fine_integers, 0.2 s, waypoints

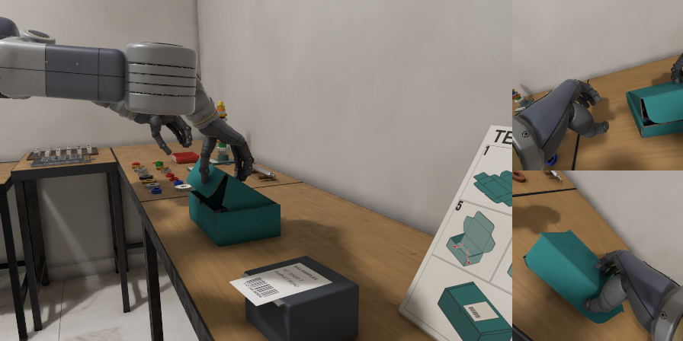R 525 4 893, -7 0 -100, 96 27 -7, 71, tips 15 1 124, 21 88 125, 4 87 125, -13 82 122, -28 85 109. L 465 236 937, 34 -28 -90, -93 -26 -27, 45, tips 15 -17 125, 21 -77 125, 4 -77 126, -13 -77 122, -28 -79 110. Base. Camera 271 -930 1095, 33 92 -20, 94 -34 -3
52464,397,89258,-18607,-24608,630,7107,1543,137,12420,2138,8773,12543,429,8715,12531,-1264,8215,12161,-2782,8452,10893,46522,23565,93733,23811,-19031,7091,4475,1499,-1705,12464,2129,-7683,12538,384,-7677,12554,-1274,-7739,12164,-2752,-7860,10963,0,0,0

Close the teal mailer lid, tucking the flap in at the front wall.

52738,628,88628,-18782,-24512,678,9588,1441,-1175,12330,2144,10091,12562,429,10015,12531,-1269,10029,12189,-2782,10052,10493,46565,23581,93646,23867,-18991,7191,4486,1511,-1684,12465,2122,-7703,12599,387,-7681,12550,-1271,-7743,12160,-2746,-7877,10961,15,8,2
